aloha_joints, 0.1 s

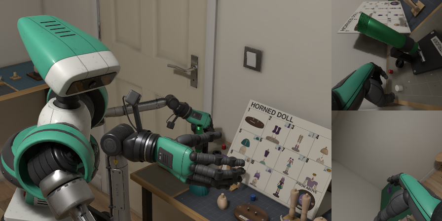R joints 48 35 31 136 22 -96 96, 453 -441 543, 97 24 -3, 24 -97 -5, 96, tips 15 -12 123, 21 106 124, 4 106 125, -13 107 122, -28 104 102. L joints 1 53 19 89 62 -45 -47, 523 568 54, 28 37 -89, -91 40 -12, 27, tips 15 -18 124, 15 -76 125, 6 -43 74, -10 -40 66, -22 -39 59. Torso joints 203. Base. Camera 319 -1278 1003, 2 91 -41, 100 -2 0
[0.019, 0.927, 0.326, 1.553, 1.085, -0.792, -0.813, 0.28, 0.015, -0.018, 0.124, 0.015, -0.076, 0.125, 0.006, -0.043, 0.074, -0.010, -0.040, 0.066, -0.022, -0.039, 0.059, 0.837, 0.603, 0.546, 2.365, 0.390, -1.677, 1.683, 1.00, 0.015, -0.012, 0.123, 0.021, 0.106, 0.124, 0.004, 0.106, 0.125, -0.013, 0.107, 0.122, -0.028, 0.104, 0.102, 0.203, 0.000, 0.000, 0.000]

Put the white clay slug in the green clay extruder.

[0.014, 0.923, 0.328, 1.551, 1.087, -0.787, -0.820, 0.28, 0.015, -0.019, 0.124, 0.014, -0.075, 0.125, 0.006, -0.043, 0.075, -0.010, -0.041, 0.066, -0.021, -0.039, 0.059, 0.837, 0.603, 0.546, 2.365, 0.390, -1.678, 1.683, 1.00, 0.015, -0.012, 0.123, 0.021, 0.106, 0.124, 0.004, 0.106, 0.125, -0.013, 0.107, 0.122, -0.028, 0.104, 0.102, 0.203, 0.000, 0.000, 0.000]
